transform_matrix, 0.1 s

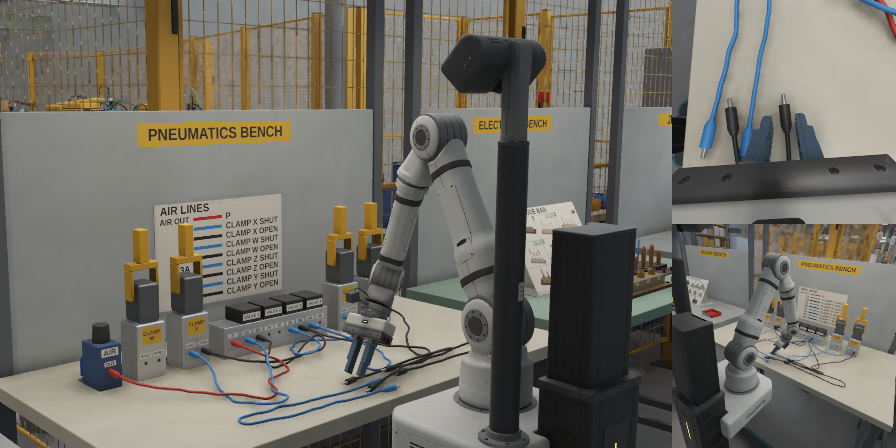R 401 66 30, -7 49 -87, 99 13 0, 24. Base. Camera -955 1321 633, 74 -65 -15, -66 -75 0
matrix: -0.111 0.992 -0.066 0.401 0.860 0.129 0.494 0.066 0.499 -0.002 -0.867 0.030; gripper: 0.024
base: 0.000 0.000 0.000

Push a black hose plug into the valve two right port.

matrix: -0.112 0.992 -0.062 0.401 0.860 0.128 0.494 0.066 0.498 0.002 -0.867 0.016
